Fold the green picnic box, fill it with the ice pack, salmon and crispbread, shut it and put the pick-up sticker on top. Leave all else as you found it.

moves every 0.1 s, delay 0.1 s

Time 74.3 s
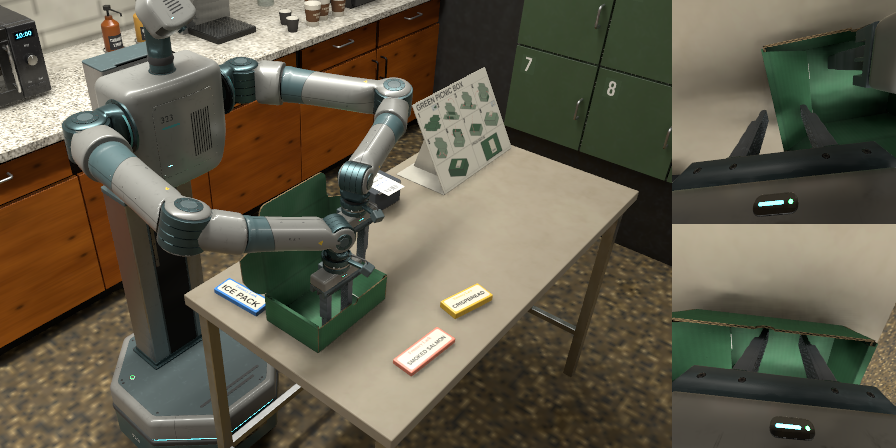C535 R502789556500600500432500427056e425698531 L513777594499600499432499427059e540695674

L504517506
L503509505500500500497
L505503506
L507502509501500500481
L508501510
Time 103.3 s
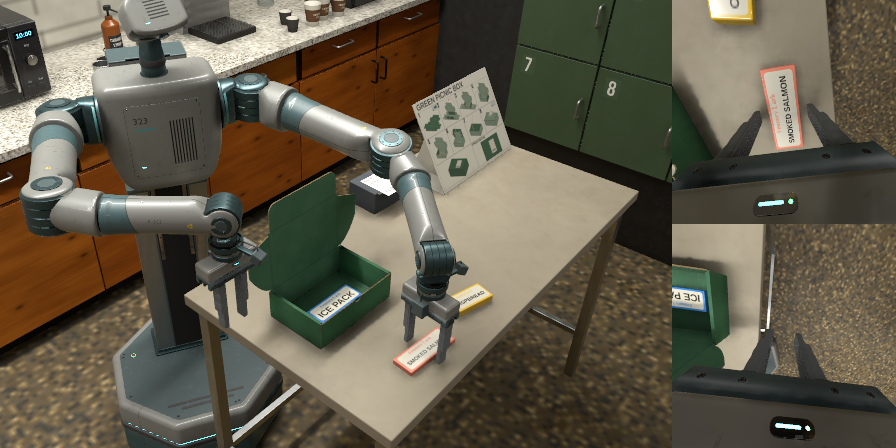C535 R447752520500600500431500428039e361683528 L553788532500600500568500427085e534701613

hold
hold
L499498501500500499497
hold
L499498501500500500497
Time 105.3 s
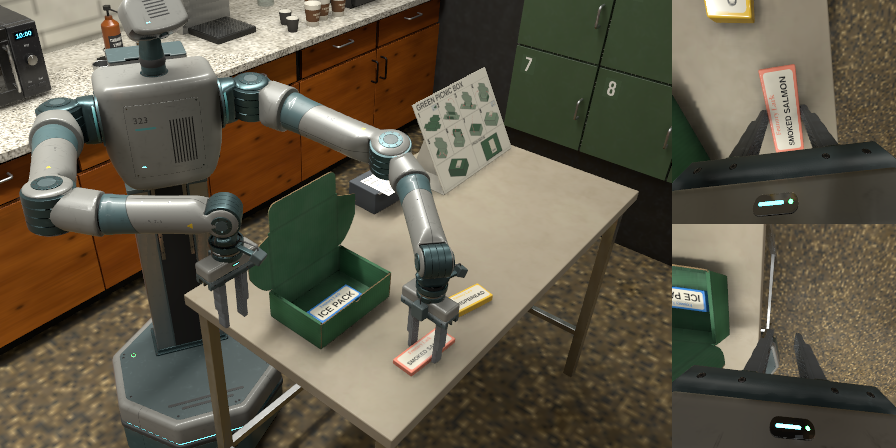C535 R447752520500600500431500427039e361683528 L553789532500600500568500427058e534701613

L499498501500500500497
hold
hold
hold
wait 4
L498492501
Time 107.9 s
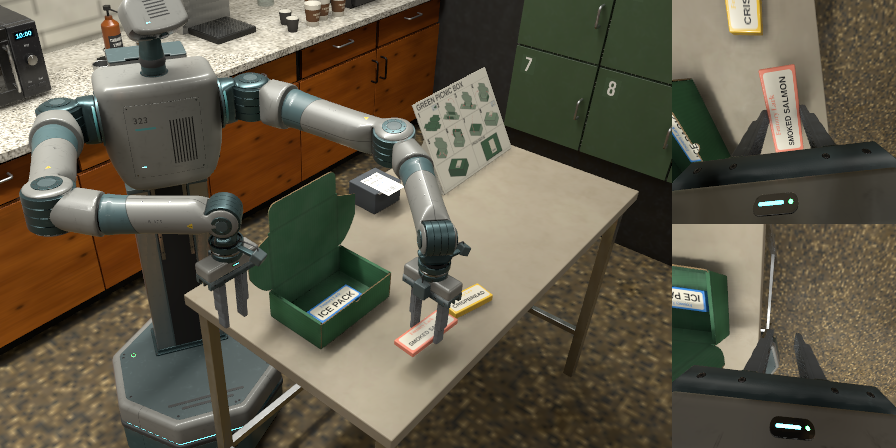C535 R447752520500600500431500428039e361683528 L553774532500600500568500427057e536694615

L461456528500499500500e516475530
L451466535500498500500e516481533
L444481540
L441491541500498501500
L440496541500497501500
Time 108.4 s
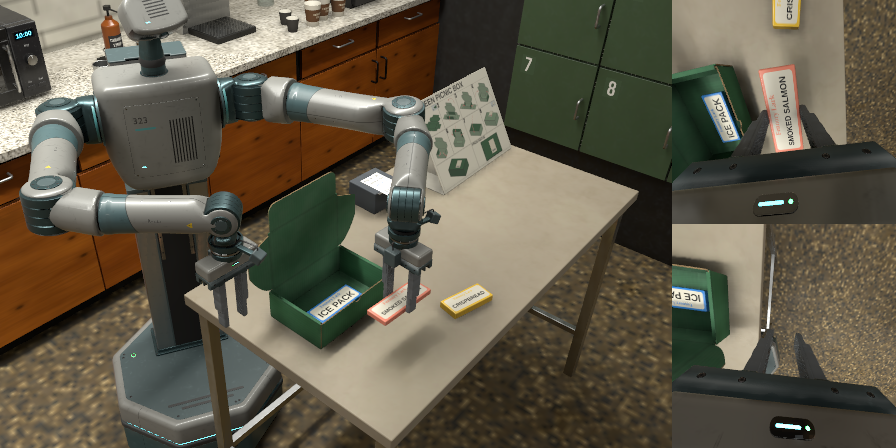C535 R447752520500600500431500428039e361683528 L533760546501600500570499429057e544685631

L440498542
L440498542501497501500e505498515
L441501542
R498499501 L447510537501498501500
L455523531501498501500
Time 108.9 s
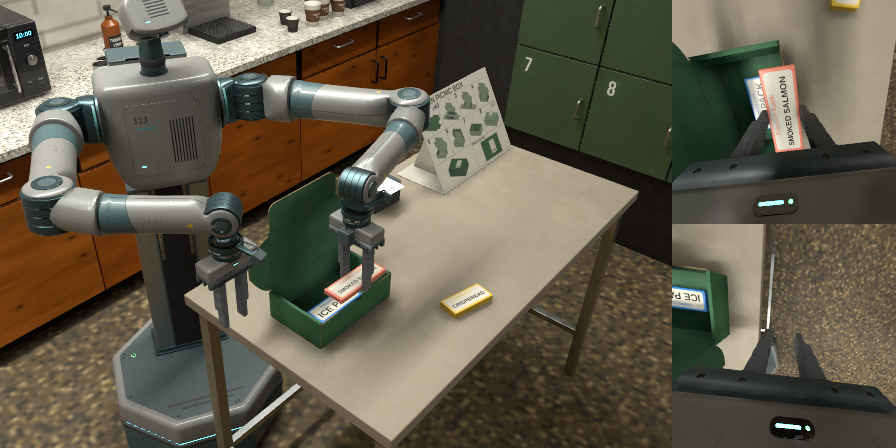C535 R447752520500600500431500427039e362683528 L509761564501600499573499431057e547685640

L469536521
L482545513
L491544507e499520496
L495538505e498517495
L497527503e498512495
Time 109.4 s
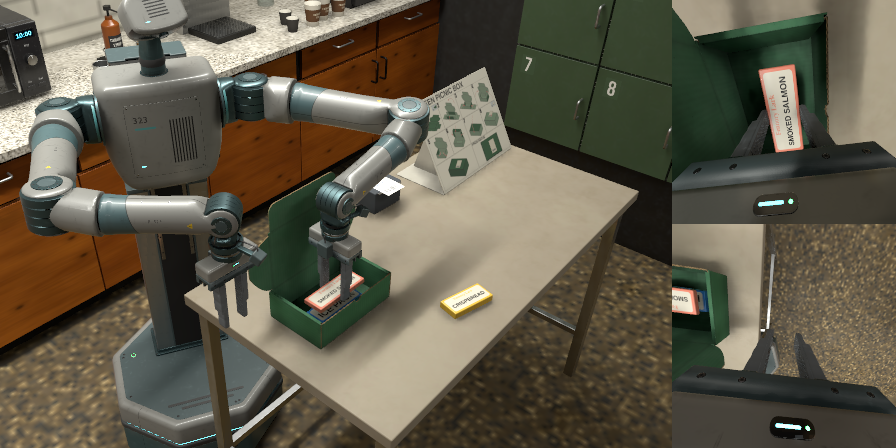C535 R447752520500600500431500427039e362683528 L501779570500600501574500432057e547693639

L497518501e499510497
L498510501e499505497
L498503500499500500517
L499500500
hold
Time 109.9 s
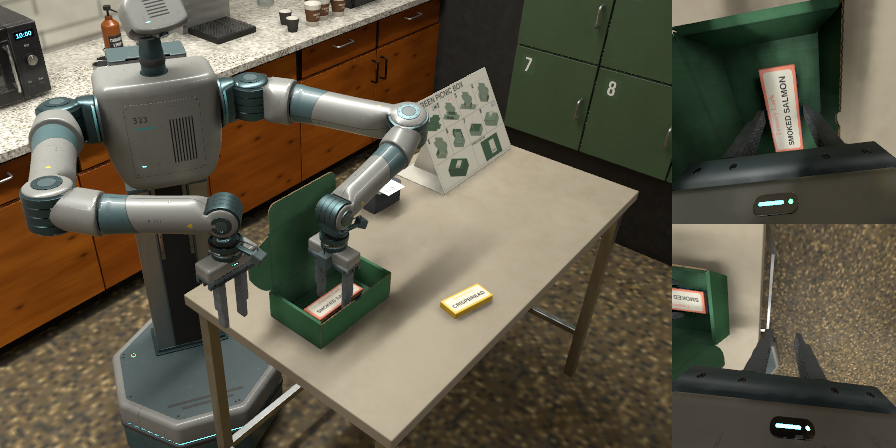C535 R447752520500600500431500427039e361683528 L501784570500600500574500432074e547695638

hold
L499496501
L499483500
L500467500
L503451499
L509445500501501500503
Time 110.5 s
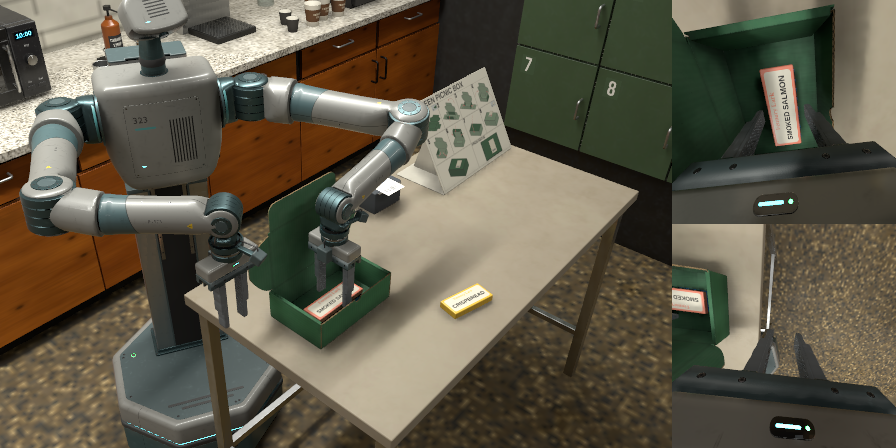C535 R447752520500600500431500427039e361683528 L501777570500600499574500432074e547693639

L527457501501502500500
L546476503501504500500e505490521
L560491504500505500500e506495526
L565496505500505500500
L566496505500505499500
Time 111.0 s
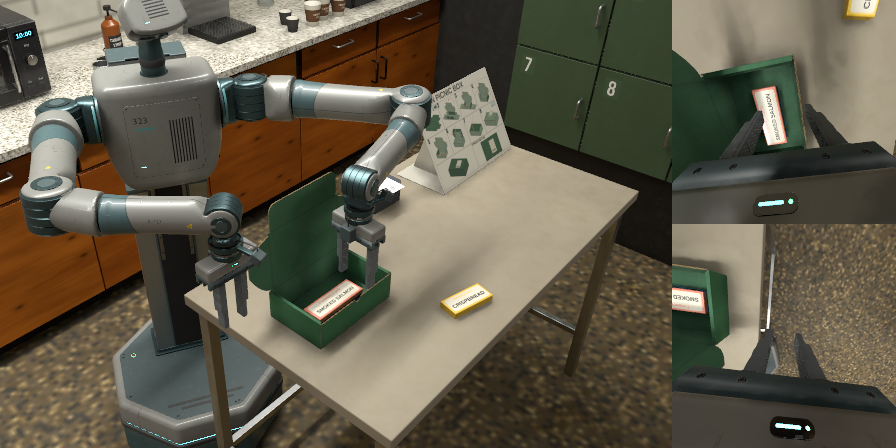C535 R447752520500600500431500427039e362683528 L517764570499600500570500429077e549687647

L565496505500506499504
L565496505500506499500
L565496505499506499500
L565496505499505499500
L566496505500505499503e500500500
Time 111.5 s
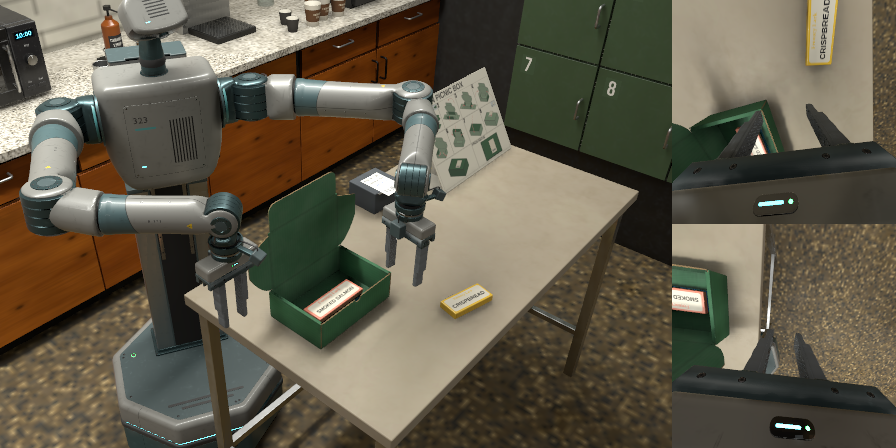C535 R446752520500600500431500428039e361683528 L546763572499600500564501423081e551688656

L566495505500505499500e499498496
L565495504500506499500e498498491
L565496504500506498500e498501485
L561495504500505498500e497500481
L543496504
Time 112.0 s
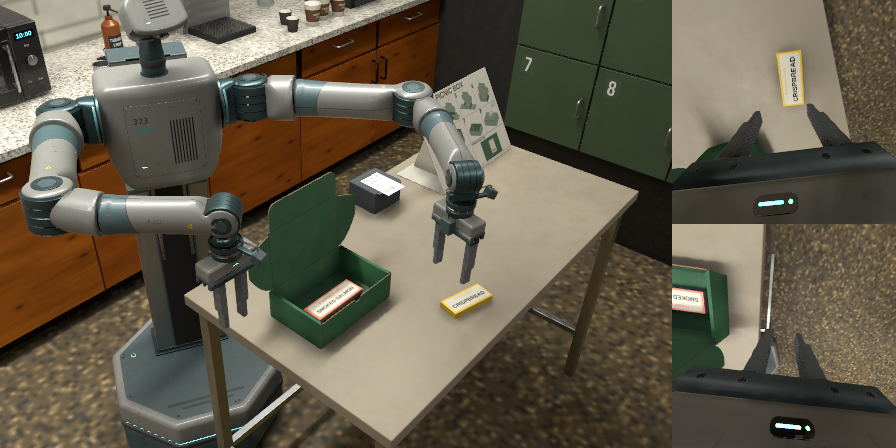C535 R447752520500600500431500428039e361683528 L578761573499600500557501418084e550687654

L521498502
L505498500499501499500
hold
hold
hold
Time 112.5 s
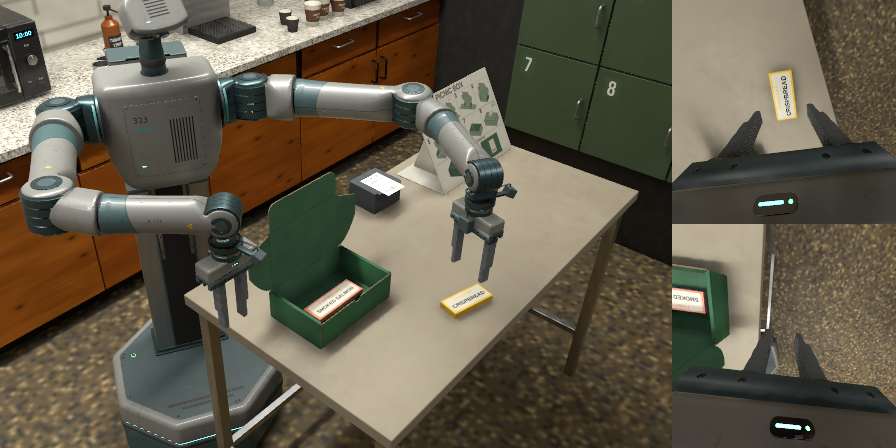C535 R446752520500600500431500428039e361683528 L584761574500600500555500417084e550687653

hold
hold
L499498500
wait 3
L500518501
L501537502
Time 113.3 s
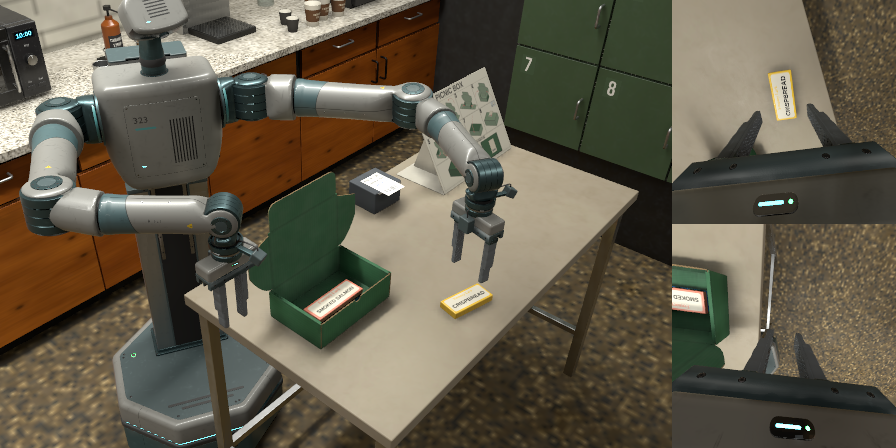C535 R447752520500600500431500427039e361683528 L584761573500600500555500417084e550688653

L502552504500499500500
L502552503
L501546503
L499537502
L499526501500500499500
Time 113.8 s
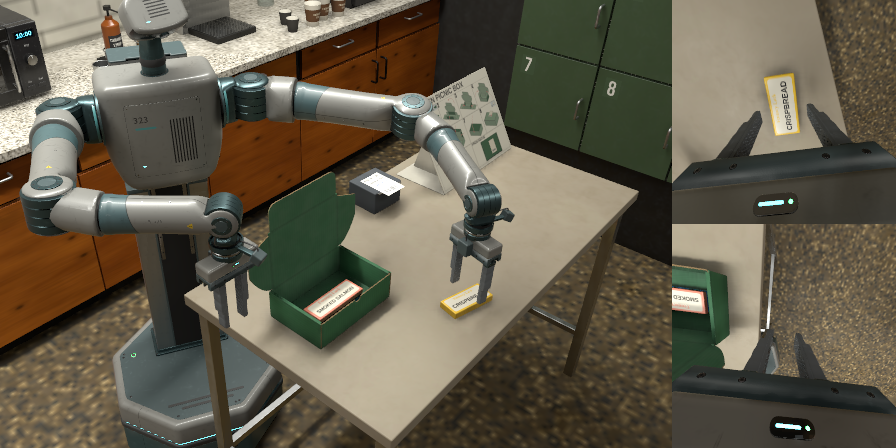C535 R447752520500600500431500427039e361683528 L585780574500600500556500417084e550695651

L499517500e497506492
hold
L498502501
hold
hold
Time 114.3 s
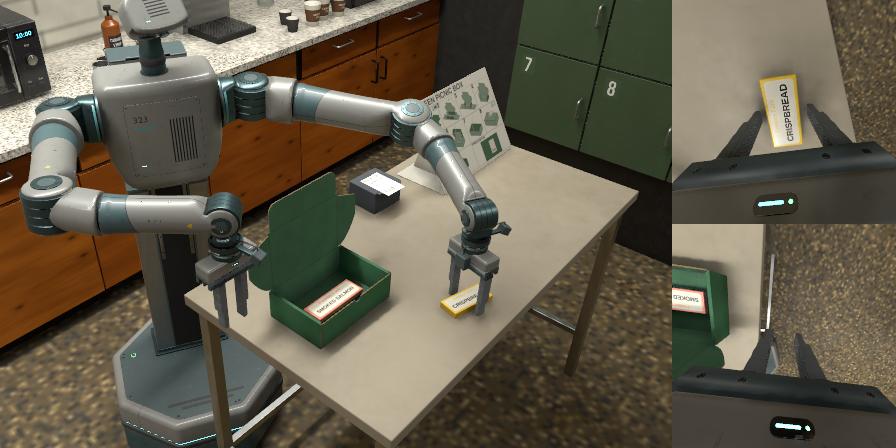C535 R446752520500600500431500428039e361683528 L585788574500600500556500417084e549698649

hold
L499499501500500500497
hold
L499499501500500500497
hold
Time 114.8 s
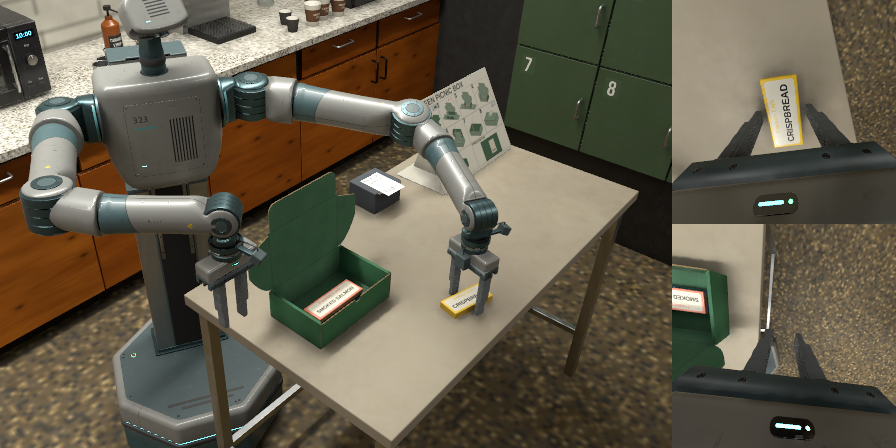C535 R447752520500600500431500428039e361683528 L585789574500600500556500417078e549698649

L499498500500500500497
hold
L498498500500500500497
hold
L498498501500500500497
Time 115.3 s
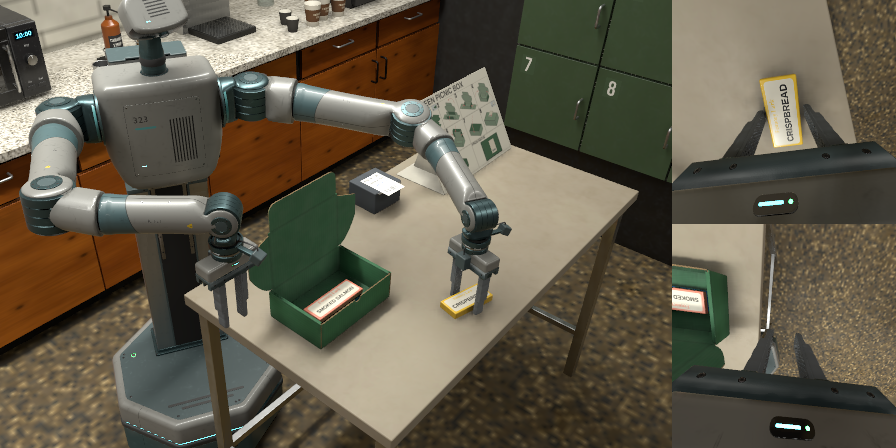C535 R447752520500600500431500427039e361683528 L585789574500600500556500417072e549698649

hold
L499498501500500500497
hold
L499499501500500500497
hold
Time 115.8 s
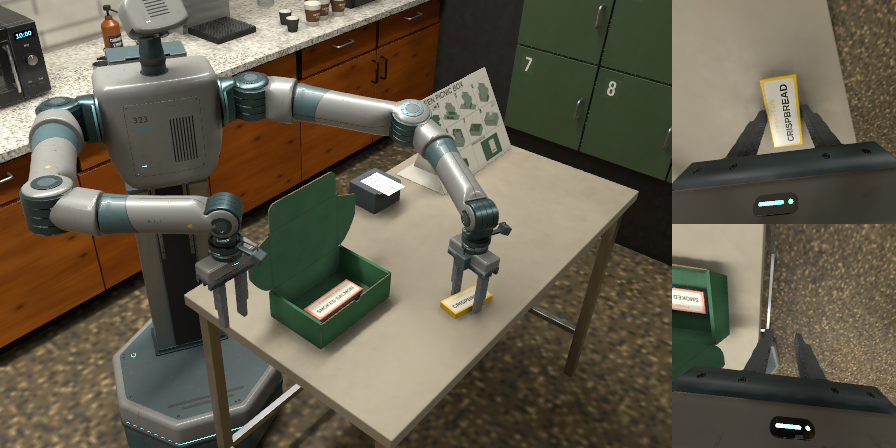C535 R447752520500600500431500427039e361683528 L585789574500600500556500417063e549698649

L499499501500500499497
hold
L498498501500500500497
hold
L498498500500500500497
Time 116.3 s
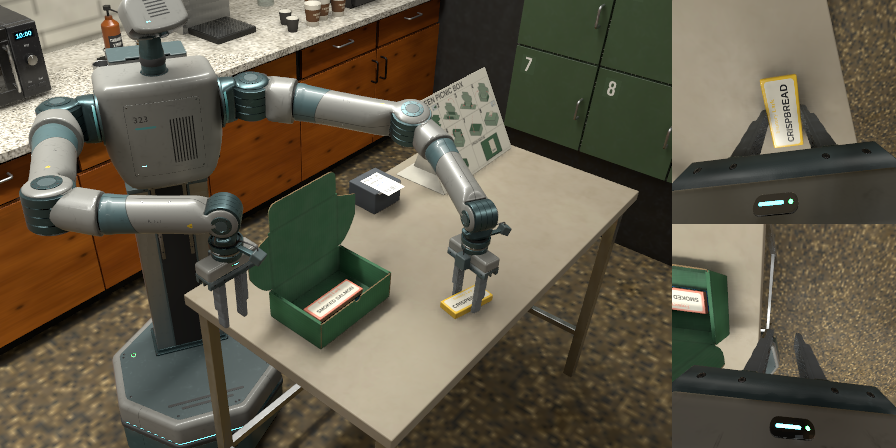C535 R447752520500600500431500427039e361683528 L585789574500600500556500417058e549698649

L499498500
hold
L499498501
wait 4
L498492501
L498480501
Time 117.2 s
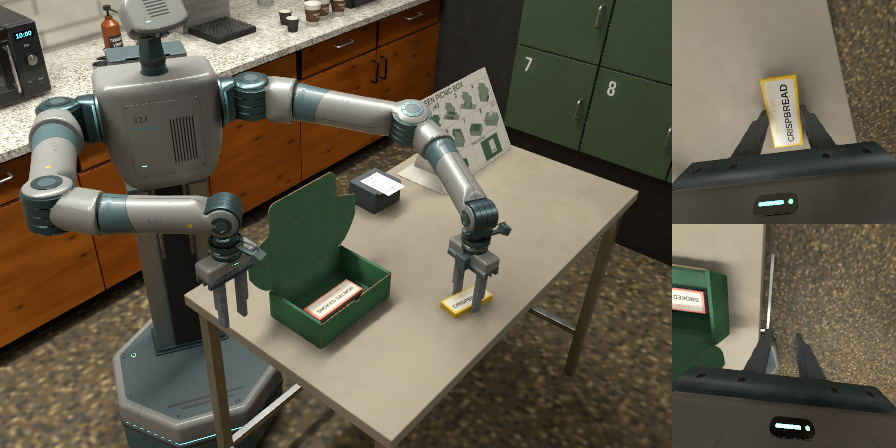C535 R447752520500600500431500427039e361683528 L585789574500600500556500417057e549698649

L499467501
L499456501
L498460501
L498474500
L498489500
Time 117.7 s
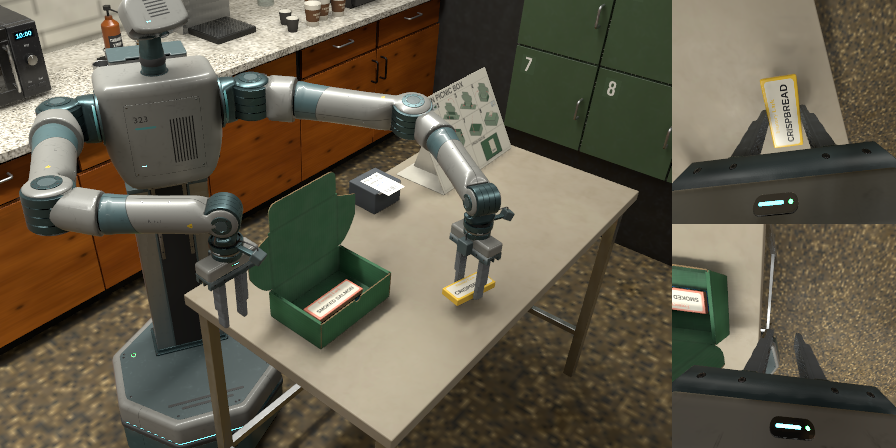C535 R446752520500600500431500427039e361683528 L585775574500600500556500417057e550693652

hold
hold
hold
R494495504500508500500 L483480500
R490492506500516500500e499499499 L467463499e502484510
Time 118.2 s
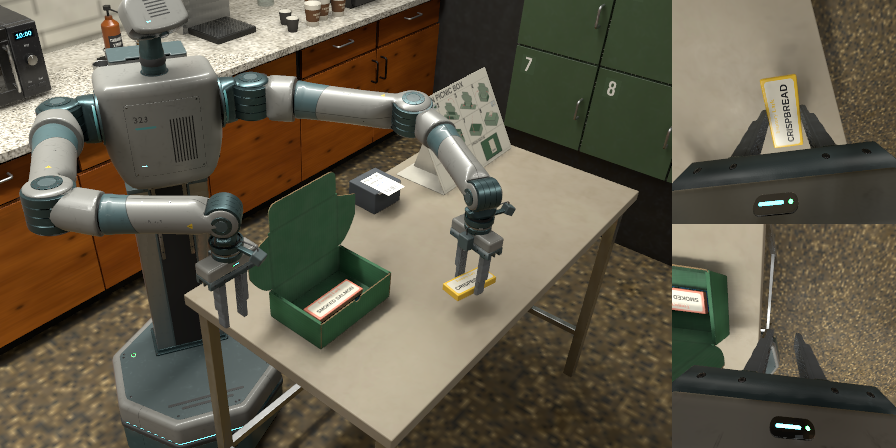C535 R447752520500600500431500428039e361683528 L585774574500600500556500417057e550692652

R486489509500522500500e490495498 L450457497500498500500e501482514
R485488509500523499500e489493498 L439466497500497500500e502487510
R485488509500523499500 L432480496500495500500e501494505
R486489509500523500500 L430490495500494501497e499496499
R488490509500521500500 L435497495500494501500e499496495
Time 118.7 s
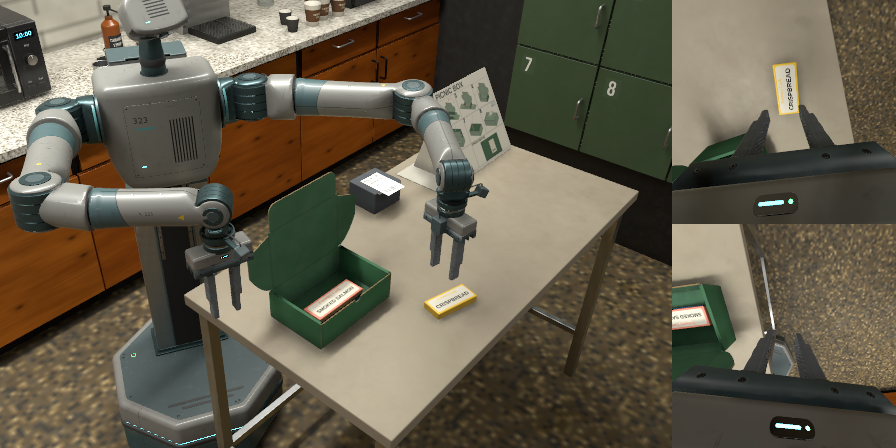C535 R442748523500600500413500450039e356680527 L565761573501600499559499419055e551687658

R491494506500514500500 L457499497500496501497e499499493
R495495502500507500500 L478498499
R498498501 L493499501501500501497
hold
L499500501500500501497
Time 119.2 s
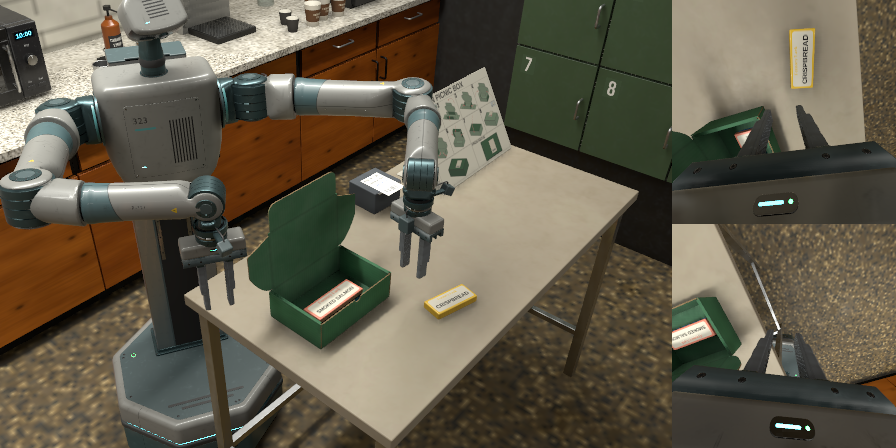C535 R439746525500600500405500468039e354678526 L549760572501600500563499422046e551686657

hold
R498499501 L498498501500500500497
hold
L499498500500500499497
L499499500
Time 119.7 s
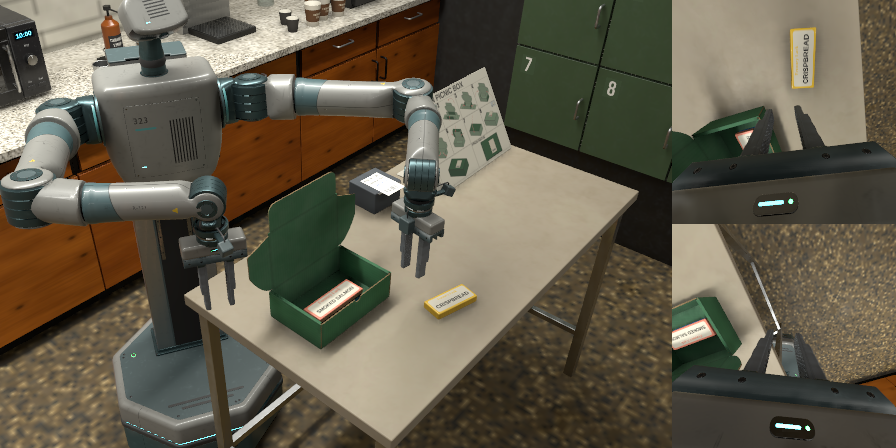C535 R439746525500600500405500468039e354678527 L549760572500600500563500422040e551686657

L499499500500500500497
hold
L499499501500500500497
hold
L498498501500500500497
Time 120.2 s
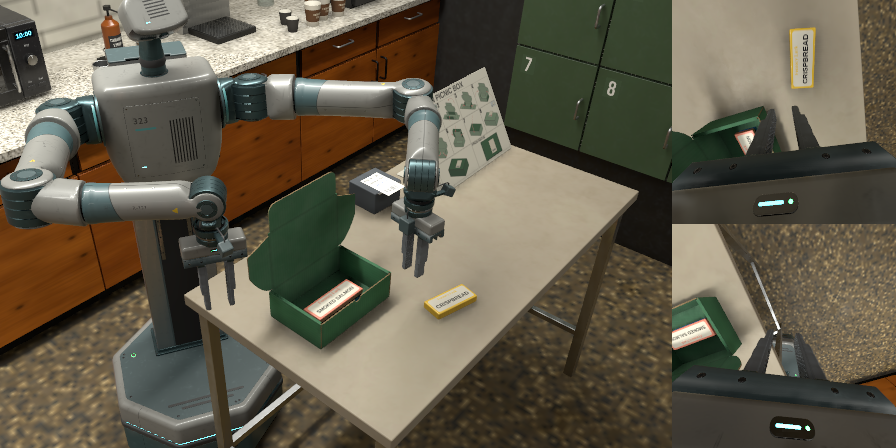C535 R439746525500600500405500468039e354678527 L549760572500600500563500422031e551686657

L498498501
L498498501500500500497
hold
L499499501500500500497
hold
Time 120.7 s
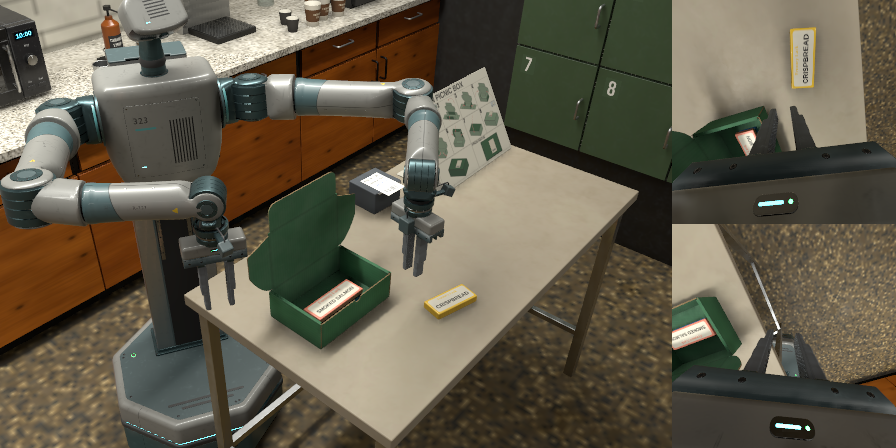C535 R439746525500600500405500468039e354678526 L549760572500600500563500422021e551686657

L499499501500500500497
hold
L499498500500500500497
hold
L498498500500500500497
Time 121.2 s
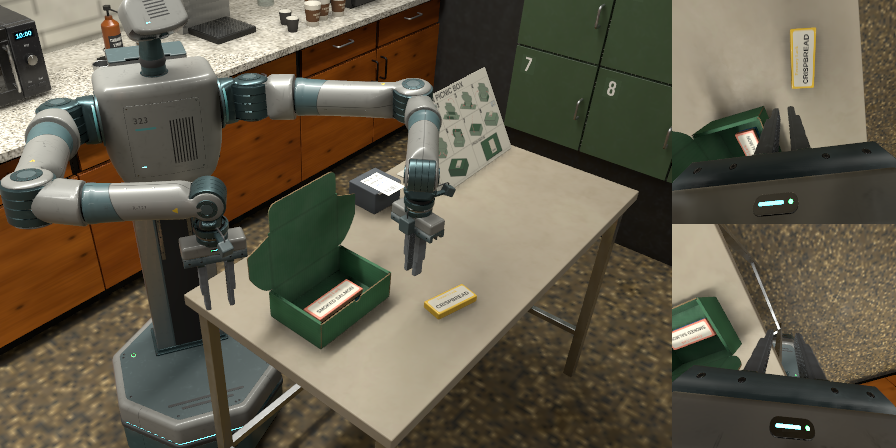C535 R439746525500600500405500468039e354678526 L549760572500600500563500422016e551686657

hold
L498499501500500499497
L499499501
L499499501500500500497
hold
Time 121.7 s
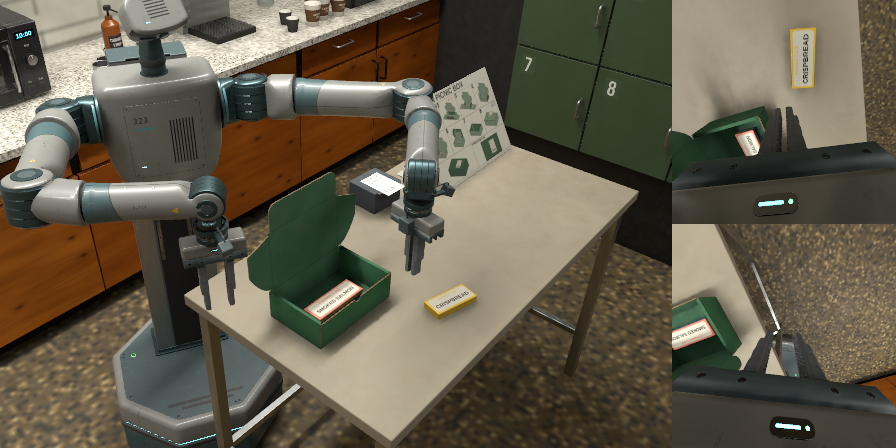C535 R439746525500600500405500468039e354678526 L549760572501600500563500422001e551686657

L502499501500501500527
L517499503500502500500
L532500504500504500538
L543500505499505500500
L547501505499505500529
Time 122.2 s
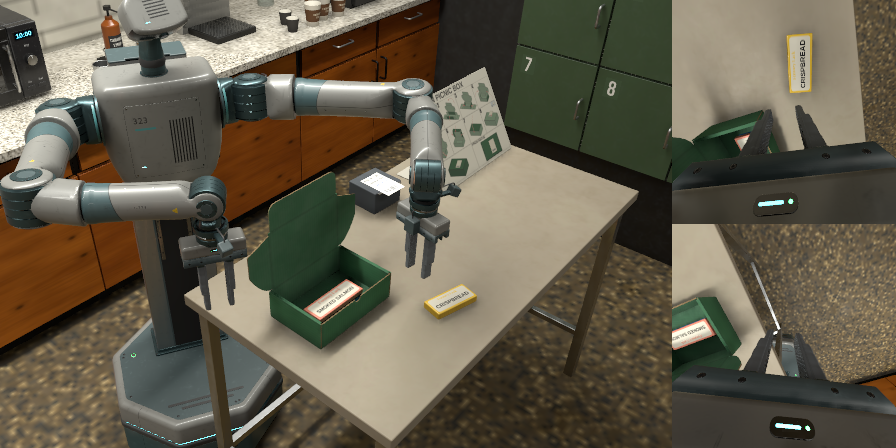C535 R439746525500600500405500468039e354678526 L554761572500600501561500421057e551687657

L547501506499505499500
L543501506500505499500e499500491
L529500504
L514498502
hold
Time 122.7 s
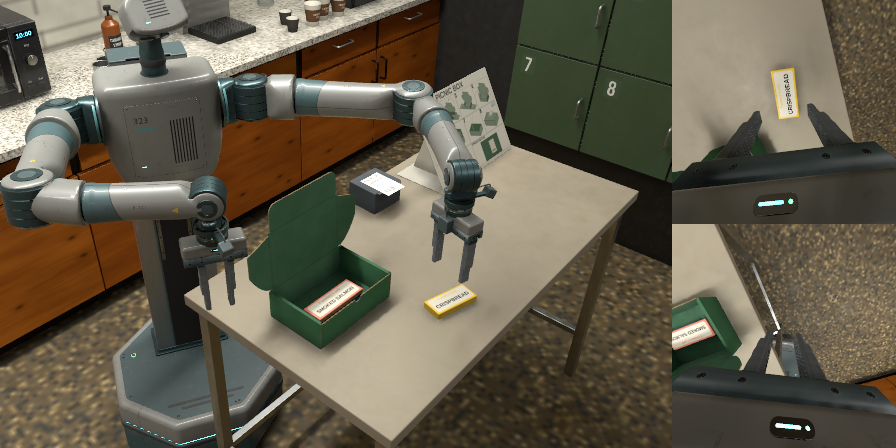C535 R439746525500600500405500468039e353678526 L573762574499600500555500417086e551687657

hold
hold
hold
hold
L499502501
L500518500
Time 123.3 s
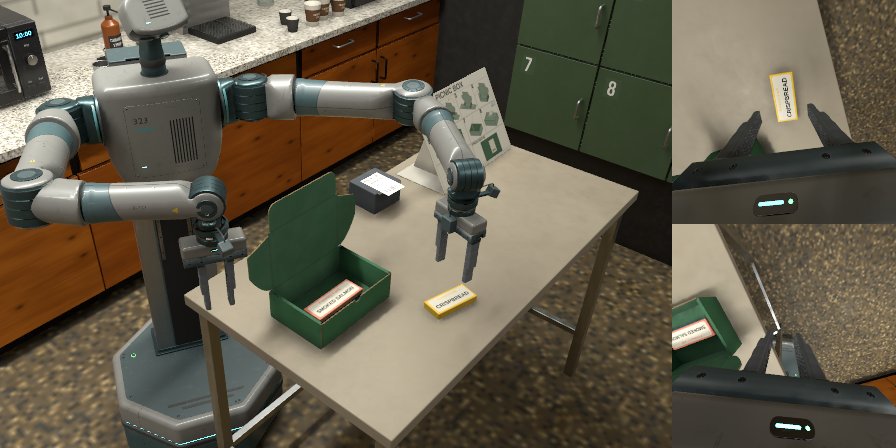C535 R439746525500600500405500468039e353678526 L574761574500600500555500416086e551687657

L500536501500500500497
L501549501
L501552501
L500546500
L499538500e498514489
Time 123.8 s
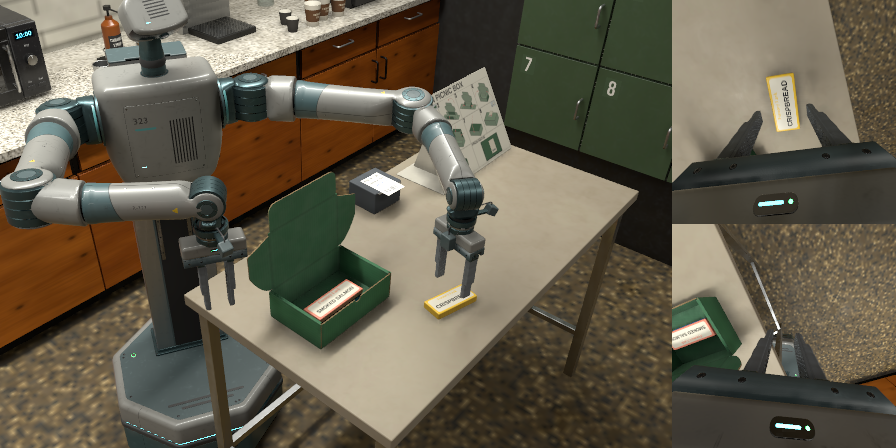C535 R439746525500600500405500468039e354678526 L575779574500600500555500416083e550695654

L498526500e498509491
L499516501
L499507501
hold
hold
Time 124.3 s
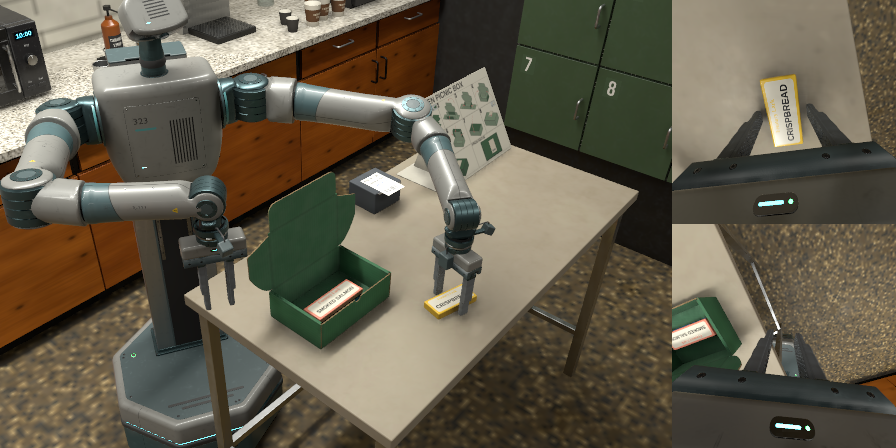C535 R439746525500600500405500468039e353678526 L575788574500600500555500416083e550697653

hold
L499499501500500500497
hold
L499499501500500500497
hold
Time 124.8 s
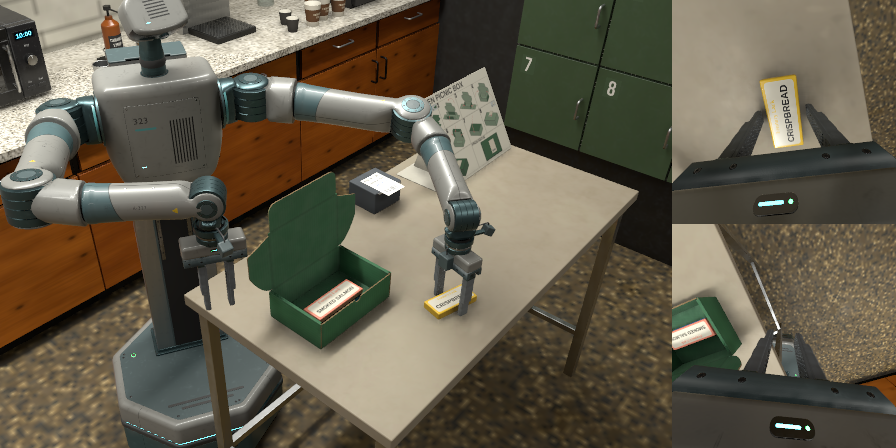C535 R439746525500600500405500468039e353678526 L575789574500600500555500416077e550697653

L498498500500500500497
hold
L498498501500500500497
hold
L499499501500500500497
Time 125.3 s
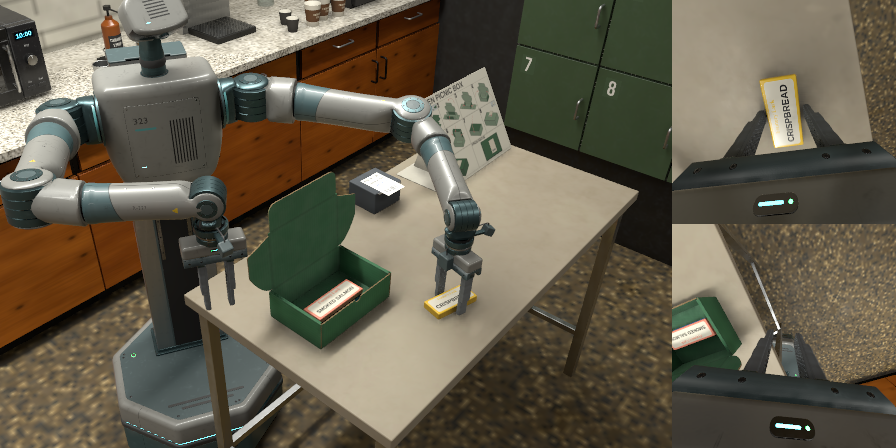C535 R439746525500600500405500468039e354678527 L575789574500600500555500416071e550697653

hold
L499499500500500500497
hold
L498498501500500499497
hold
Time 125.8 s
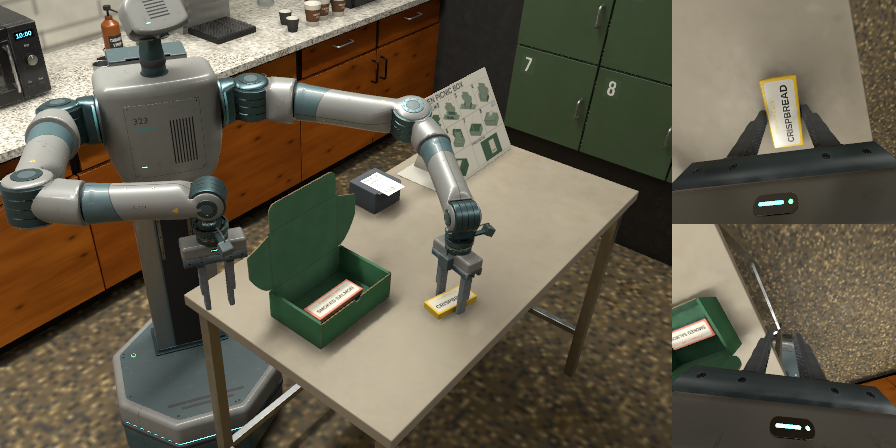C535 R439746525500600500405500468039e354678527 L575789574500600500555500416062e550697653

L499498501500500500497
hold
L499498501500500500497
hold
L498499501500500500497
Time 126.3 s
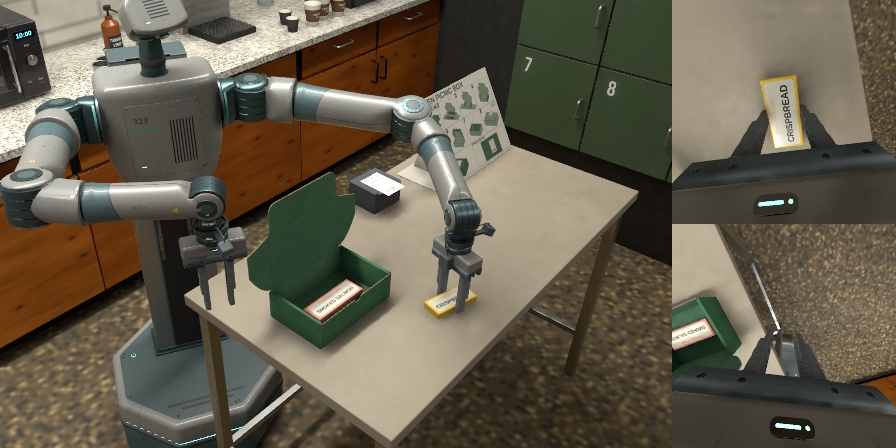C535 R439746525500600500405500468039e354678527 L575789574500600500555500416058e550697653

hold
L499499500
hold
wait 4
L499492501
L499481501
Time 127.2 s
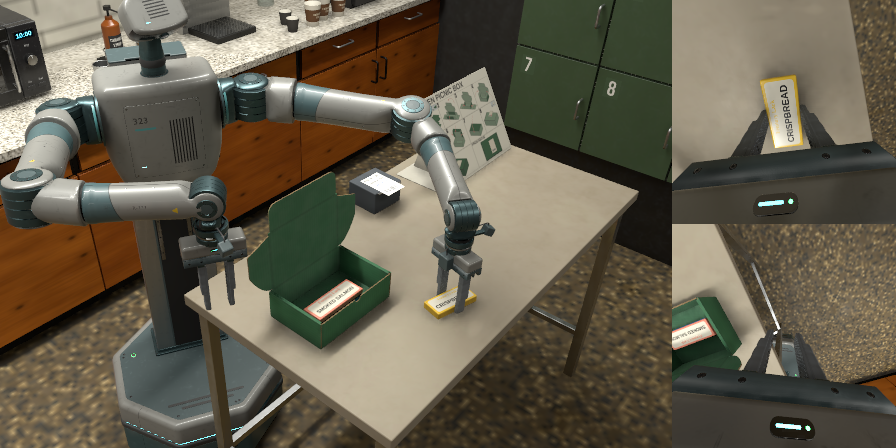C535 R439746525500600500405500468039e354678527 L575789574500600500555500416057e550697652

L499467501
L498456501
L498459501
L498473500
hold
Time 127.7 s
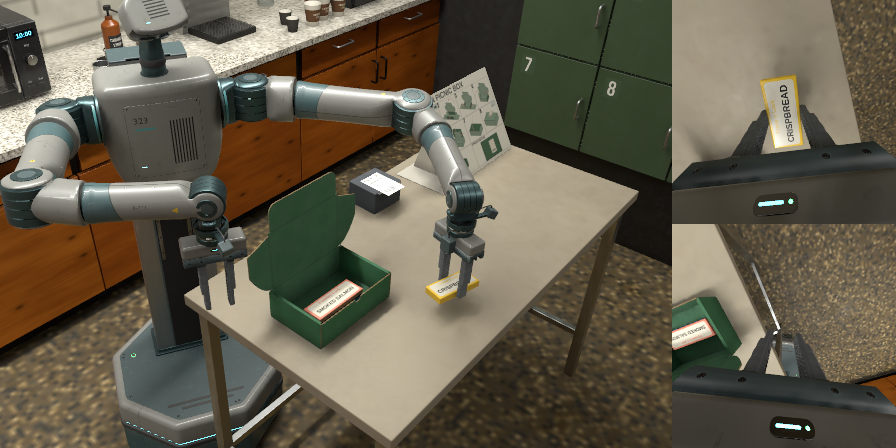C535 R439746525500600500405500468039e353678527 L575775574500600500555500416057e551693655

hold
hold
hold
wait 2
L499498502
hold
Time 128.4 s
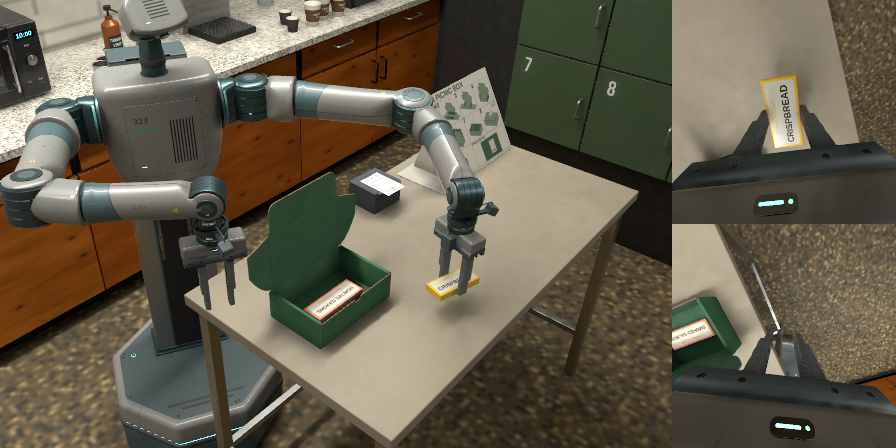C535 R439746525500600500405500468039e353678526 L575774574500600500555500416057e551692655

hold
hold
R494496503500508500500e503501500 L484479500e500491502
R490492506500515500500e493496499 L469463498499499499500e500485505
R487489509500521500500e491493499 L451457497499497499500e500483506
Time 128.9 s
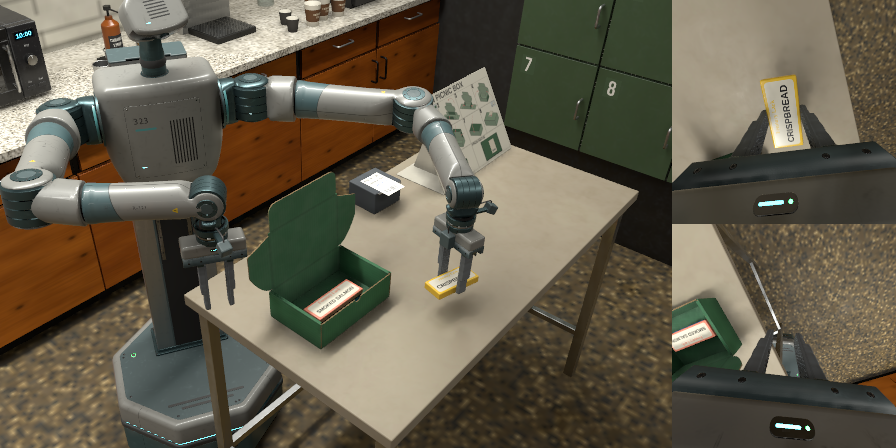C535 R438745526499600500403499475039e353678526 L571769574500600500555500417057e551690657

R485488510500522499500e490491499 L439467497500496500500
R486489509500523500500 L432481496501494501500
R487489508500523500500 L430491495501493501500
R487490508500523500500 L429496494500493501500
R486489509500523500500 L428499494500493501500
